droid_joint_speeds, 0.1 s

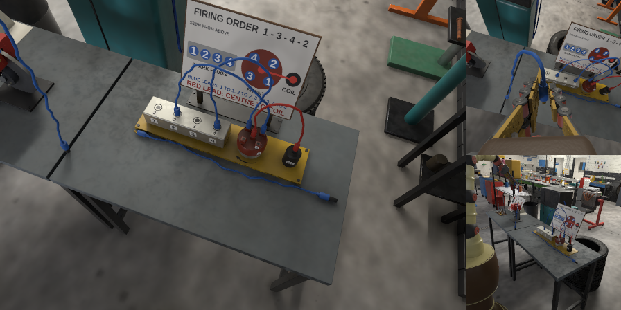R joints -51 12 -7 86 -33 63 37, 542 424 622, 65 3 -76, 30 -93 21, 16. Torso joints 253. Base. Camera 323 -82 993, 46 13 -88, 39 -92 7

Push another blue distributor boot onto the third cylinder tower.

[0.26, -0.31, 0.12, 0.45, -0.22, -0.51, -0.54, 1.00, 0.000, 0.000, 0.000, 0.00]
